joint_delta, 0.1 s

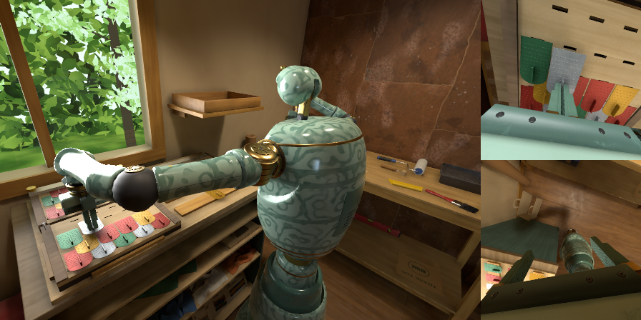R joints 154 91 -116 121 -136 149 -148, 337 -431 240, 0 1 -100, -86 -50 -1, 110. L joints 112 83 -109 77 -121 106 -39, 418 606 86, -6 1 -100, 0 -100 -1, 3. Torso joints 287. Base. Camera -266 687 567, 62 -68 -40, -72 -69 6

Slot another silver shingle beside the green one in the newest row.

L497498500498502497502497 B500500500
